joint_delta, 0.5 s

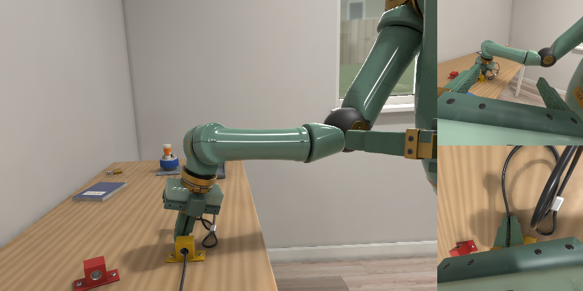R joints 32 -6 0 66 13 -93 -66, 567 -221 871, 31 -15 -94, -95 -14 -29, 4. L joints -10 34 -13 131 112 -55 125, 313 75 1106, 27 -96 -8, -96 -26 -12, 110. Torso joints 447. Camera 560 398 1183, -13 -97 -20, -99 14 -6

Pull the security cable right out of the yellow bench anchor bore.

R495518514515511481487496
